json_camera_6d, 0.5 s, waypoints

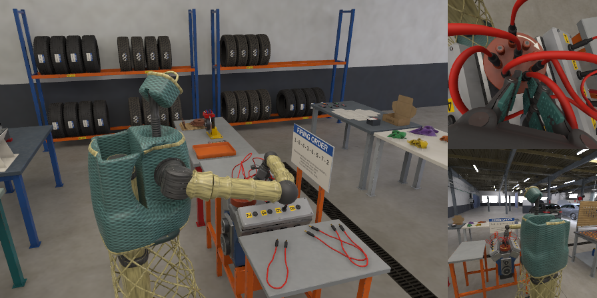R 195 238 2116, -42 79 44, 25 -37 90, 15. Base. Camera 1128, -1 -93 -37
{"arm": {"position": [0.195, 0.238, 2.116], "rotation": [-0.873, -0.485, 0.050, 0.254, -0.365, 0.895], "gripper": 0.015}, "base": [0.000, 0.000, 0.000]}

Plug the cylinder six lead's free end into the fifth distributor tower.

{"arm": {"position": [0.196, 0.245, 2.119], "rotation": [-0.873, -0.486, 0.048, 0.251, -0.361, 0.898], "gripper": 0.000}, "base": [0.000, 0.000, 0.000]}
